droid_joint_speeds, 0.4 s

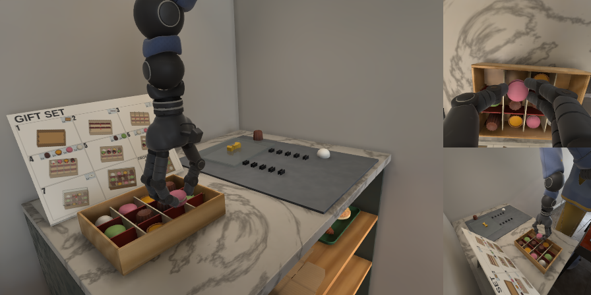R joints 7 128 -54 133 -34 4 80, 303 -671 950, 1 0 -100, 83 56 0, 32, tips 0 -28 176, 15 23 178, -15 29 179. Torso joints 728. Base. Camera 308 -107 1225, -18 -93 -30, -98 21 -6

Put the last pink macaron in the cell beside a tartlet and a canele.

[0.00, 0.00, -0.01, 0.00, 0.01, 0.00, -0.01, 0.89, 0.000, 0.000, 0.000, 0.000, 0.000, 0.000, 0.000, 0.000, 0.000, 0.000, 0.000, 0.000, 0.000]
